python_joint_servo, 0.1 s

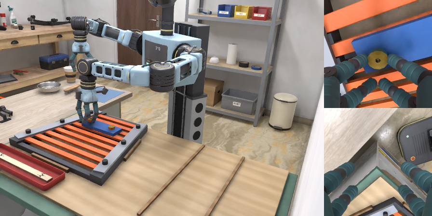R joints 112 64 -93 119 -74 100 75, 400 -241 198, 0 0 -100, -94 34 0, 60, tips 19 -38 131, 19 38 131, -19 37 131, -19 -38 131. L joints 87 30 -87 91 -98 89 156, 519 103 76, 9 1 -100, -10 99 0, 22, tips 19 19 131, 19 -19 132, -19 -9 128, -19 8 129. Torso joints 659. Base. Camera 914 1172 587, -54 -75 -38, -82 57 4
right.servo_j([1.952, 1.122, -1.626, 2.068, -1.289, 1.739, 1.313])
right.gripper.move(0.060)
right.move_thumb(0.019, -0.038, 0.131)
right.move_index(0.019, 0.038, 0.131)
right.move_middle(-0.019, 0.037, 0.131)
right.move_ring(-0.019, -0.038, 0.131)
left.servo_j([1.512, 0.532, -1.526, 1.584, -1.712, 1.549, 2.724])
left.gripper.move(0.022)
left.move_thumb(0.019, 0.019, 0.131)
left.move_index(0.019, -0.019, 0.132)
left.move_middle(-0.019, -0.009, 0.128)
left.move_ring(-0.019, 0.008, 0.129)
torso.move(0.659)
base.move(0.000, 0.000, 0.000)

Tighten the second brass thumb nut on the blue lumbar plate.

right.servo_j([1.952, 1.122, -1.626, 2.069, -1.289, 1.740, 1.314])
right.move_index(0.019, 0.038, 0.132)
right.move_middle(-0.019, 0.038, 0.131)
left.servo_j([1.509, 0.537, -1.525, 1.591, -1.700, 1.525, 2.431])
left.gripper.move(0.004)
left.move_thumb(0.019, -0.018, 0.105)
left.move_index(0.019, 0.031, 0.085)
left.move_middle(-0.019, 0.031, 0.088)
left.move_ring(-0.019, -0.032, 0.088)
